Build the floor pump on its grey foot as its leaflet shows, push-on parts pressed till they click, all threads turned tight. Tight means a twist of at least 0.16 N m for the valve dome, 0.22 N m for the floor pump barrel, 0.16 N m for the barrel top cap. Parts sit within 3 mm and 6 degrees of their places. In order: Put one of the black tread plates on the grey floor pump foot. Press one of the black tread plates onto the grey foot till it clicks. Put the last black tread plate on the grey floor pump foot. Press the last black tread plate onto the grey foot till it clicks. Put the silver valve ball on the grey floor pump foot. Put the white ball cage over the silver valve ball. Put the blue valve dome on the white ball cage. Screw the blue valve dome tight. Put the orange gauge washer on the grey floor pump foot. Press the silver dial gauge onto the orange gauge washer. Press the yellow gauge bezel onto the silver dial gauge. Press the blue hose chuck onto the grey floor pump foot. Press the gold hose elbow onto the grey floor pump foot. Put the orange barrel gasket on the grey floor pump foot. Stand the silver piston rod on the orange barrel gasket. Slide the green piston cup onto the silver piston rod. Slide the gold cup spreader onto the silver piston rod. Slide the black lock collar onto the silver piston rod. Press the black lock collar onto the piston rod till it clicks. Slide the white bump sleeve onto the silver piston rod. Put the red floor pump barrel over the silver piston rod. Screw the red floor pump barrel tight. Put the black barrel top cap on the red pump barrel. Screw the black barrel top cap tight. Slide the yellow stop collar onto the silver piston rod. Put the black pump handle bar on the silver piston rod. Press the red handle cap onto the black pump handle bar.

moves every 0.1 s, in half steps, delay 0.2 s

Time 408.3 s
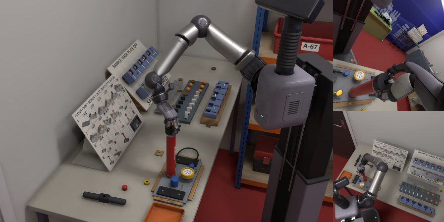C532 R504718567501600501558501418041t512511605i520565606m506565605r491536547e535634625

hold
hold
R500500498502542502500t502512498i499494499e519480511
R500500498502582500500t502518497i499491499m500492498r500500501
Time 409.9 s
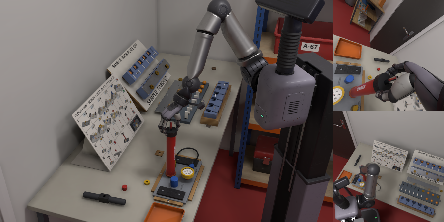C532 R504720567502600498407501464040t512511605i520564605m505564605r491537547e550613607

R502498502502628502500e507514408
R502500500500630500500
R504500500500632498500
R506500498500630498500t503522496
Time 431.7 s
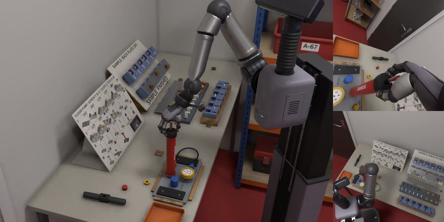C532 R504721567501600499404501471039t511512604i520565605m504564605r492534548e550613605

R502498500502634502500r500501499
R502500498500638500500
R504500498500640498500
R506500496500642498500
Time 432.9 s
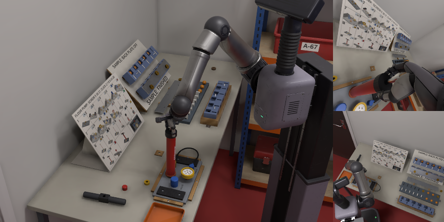C532 R504721567500600500479500598039t508513604i520564605m505565606r492536547e544620579

Rt499500500i500499500m500499500
Rt500498500i500501500m500501500
Rt500497500i500503500m500503500
Rt500497500i500504500m500504500
Rt501493500i499508500m500507500r500499502
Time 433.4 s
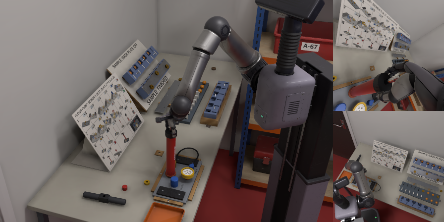C532 R504721567500600500479500598042t508511604i521566605m506566606r492536547e544620579

R500498498t502492500i499508500m500508500r500499504
Rt503495500r500498505
Rt503498500r500499505
Rr500499504
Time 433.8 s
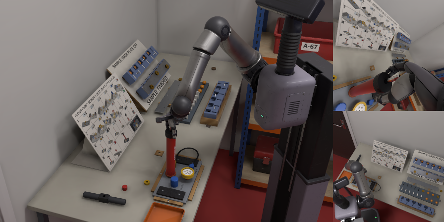C532 R505721567500600500480500598058t510503604i520574605m506574606r492535550e544620579

R502488500r500500503
R502466500
R502442500e527472518
R502420498
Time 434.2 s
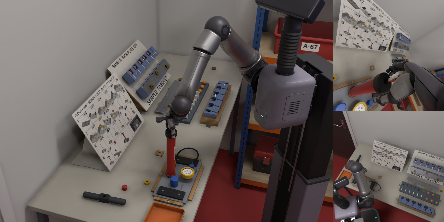C532 R505720567500600500480500598060t512503604i520576605m506576606r492534555e545620579

R502414498
R502420498
R502440500
R502464500
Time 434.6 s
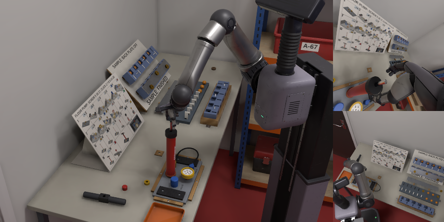C532 R505708567500600500480500598060t512503604i520576605m506576606r492534555e549615583

hold
hold
hold
R500498498
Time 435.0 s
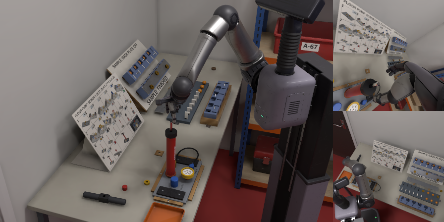C532 R505703567500600500479500598060t512503604i520576605m506576606r492534555e552612586

hold
B504501500
B516502500
B531504499
B544505499
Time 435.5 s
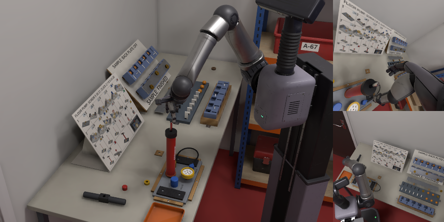C532 R504702567500600500480500598060t512503604i520576605m506576606r492534555e552612585

B551506499
B551506499
B545506499
B534504499
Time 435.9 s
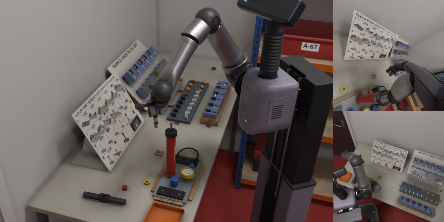C532 R485703559500600500480500598060t512503604i520576605m506576606r492534555e535613579

B519502499
hold
hold
hold
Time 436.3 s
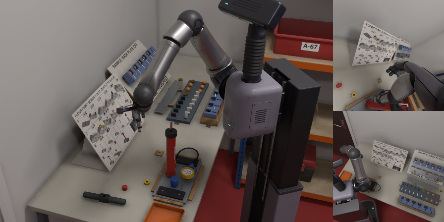C532 R473703554500600500480500598060t512503604i520576605m506576606r492534555e522612573

hold
hold
hold
hold
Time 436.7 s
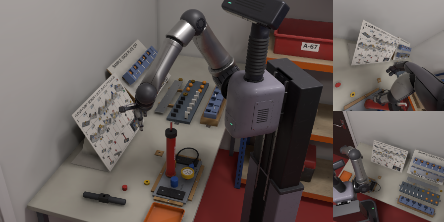C532 R474702555500600500480500598060t512503604i520576605m506576606r492534555e522612573

hold
R497514510500484500500t500505500i500495500m500495499
R489528519500468500500
R484540529500456500500t500502500i500499500m499500500
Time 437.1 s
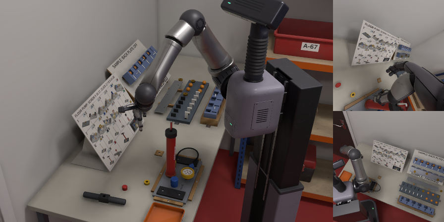C532 R474702555500600500480500598060t512503604i520575605m506576606r492534555e522612573

R484544533500450500500t501508500i500496500m499497500
R484546535500448500500t500501500i500499500m500499500
R484548535500448500500t500507500i500496500m500495500r500500499
R484548535500448500500t500498500i500501500m500499500r500500501e493502512
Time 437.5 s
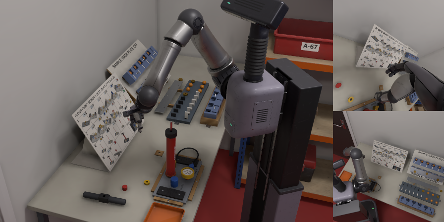C532 R471709560500600500458500591049t513509604i520570605m505572605r492534555e521613576

R484548535500448500500i500501500
R484546533500448500500m500501500r500500501
R484546533500448500500m500501500
R484546533500448500500
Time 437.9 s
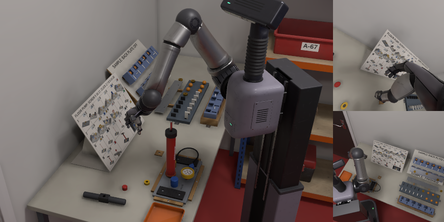C532 R468717565500600500434500575048t513509604i520570605m505570605r492534556e519613578

R484548535500446500500
R486548535500446500500
R486548535500448500500
R486548533500448500500
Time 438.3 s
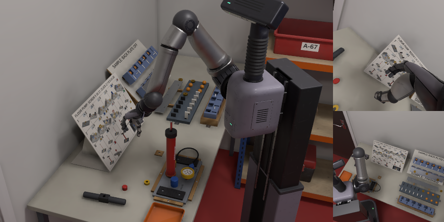C532 R466723570500600500417500556049t513508604i520571605m505570605r492534556e516615580

R484548533500448500500
R484548535500446500500
R484546535500446502500
R484546535500446502500
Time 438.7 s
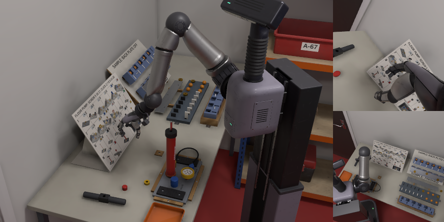C532 R463732577500600500404500526049t513508604i520571605m505570605r492534556e511620589

R484548533500448502500
R482548533500448500500
R484546533500448500500
R492542536500448500500
